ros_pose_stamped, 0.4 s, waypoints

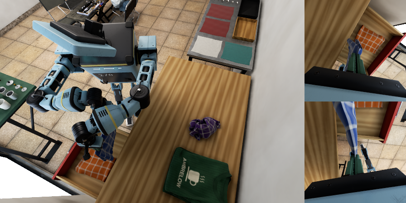R 373 -13 1015, -7 0 -100, -6 -100 0, 2. L 594 -32 1022, 10 -1 -99, -6 -100 0, 2. Base. Camera 791 311 1852, -51 -5 -86, -1 100 -5
right_pose: {position: {x: 0.3725, y: -0.0134, z: 1.0154}, orientation: {x: 0.999, y: -0.032, z: -0.035, w: 0.000}}
right_gripper: {position: 0.0022}
left_pose: {position: {x: 0.5936, y: -0.0316, z: 1.0220}, orientation: {x: 0.998, y: -0.032, z: 0.050, w: 0.003}}
left_gripper: {position: 0.0021}
base: {forward: 0.0000, left: 0.0000, turn_left: 0.000}

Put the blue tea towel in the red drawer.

right_pose: {position: {x: 0.3723, y: -0.0128, z: 1.0153}, orientation: {x: 0.999, y: -0.032, z: -0.035, w: 0.001}}
right_gripper: {position: 0.0000}
left_pose: {position: {x: 0.5934, y: -0.0310, z: 1.0222}, orientation: {x: 0.998, y: -0.033, z: 0.051, w: 0.004}}
left_gripper: {position: 0.0000}
base: {forward: 0.0398, left: -0.0204, turn_left: -0.168}
